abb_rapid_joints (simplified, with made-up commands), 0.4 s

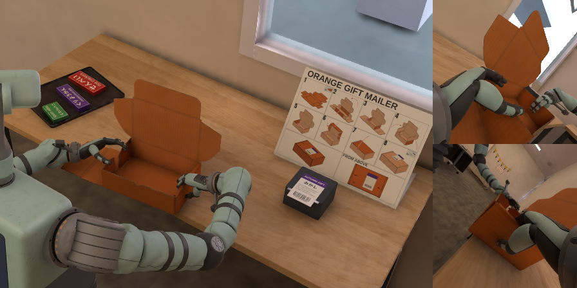R joints 52 34 -34 58 137 -88 -60, 549 -123 33, -2 41 -91, -6 91 41, 5, tips 11 30 103, 17 47 103, 3 48 103. L joints 20 25 -14 85 132 -42 1, 526 110 79, 0 -100 -3, -99 0 -12, 61, tips 17 -3 105, 18 -77 105, 5 -77 105. Torso joints 235. Base. Camera -512 -821 1323, 66 38 -65, 54 -84 6
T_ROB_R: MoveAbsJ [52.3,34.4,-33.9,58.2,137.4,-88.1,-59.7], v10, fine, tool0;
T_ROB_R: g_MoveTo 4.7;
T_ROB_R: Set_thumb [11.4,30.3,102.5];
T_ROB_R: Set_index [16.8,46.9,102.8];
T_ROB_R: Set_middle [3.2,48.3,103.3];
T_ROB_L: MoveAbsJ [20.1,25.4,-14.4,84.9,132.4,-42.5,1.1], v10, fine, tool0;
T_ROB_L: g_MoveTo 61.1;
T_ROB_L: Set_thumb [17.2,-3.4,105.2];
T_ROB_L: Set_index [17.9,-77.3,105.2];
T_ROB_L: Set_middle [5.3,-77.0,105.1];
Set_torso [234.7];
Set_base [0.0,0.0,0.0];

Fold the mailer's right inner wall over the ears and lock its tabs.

T_ROB_R: MoveAbsJ [54.1,35.3,-38.3,59.0,135.0,-85.7,-58.5], v50, fine, tool0;
T_ROB_R: g_MoveTo 0.2;
T_ROB_R: Set_thumb [16.0,49.2,95.2];
T_ROB_R: Set_index [16.9,37.0,99.1];
T_ROB_R: Set_middle [3.8,45.0,101.3];
T_ROB_L: MoveAbsJ [20.4,25.4,-14.5,84.6,132.5,-42.6,1.2], v10, fine, tool0;
T_ROB_L: g_MoveTo 63.5;
T_ROB_L: Set_thumb [12.8,-1.6,104.9];
T_ROB_L: Set_index [17.9,-77.4,105.2];
T_ROB_L: Set_middle [3.8,-77.9,105.0];
Set_torso [233.3];
Set_base [0.0,-0.1,0.0];
